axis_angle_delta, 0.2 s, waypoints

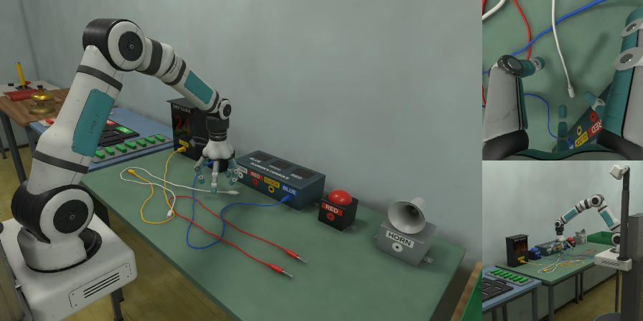R 591 105 65, -1 -1 -100, 86 -51 0, 87, tips 0 -57 147, 113 -36 129, 28 39 147, -29 40 147, -112 -36 129. Base. Camera -67 -647 582, 65 64 -41, 70 -71 2

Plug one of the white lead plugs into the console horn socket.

position: 0.2 -0.1 -0.1; rotation: 0.06 -0.09 -0.99 1.6; gripper: 6.8; thumb: 0.0 0.8 0.0; index: 0.1 0.0 0.0; middle: -0.7 -1.0 -0.9; ring: 0.7 -1.0 -0.8; little: 0.0 0.0 0.0
base: 0.0 0.0 0.0
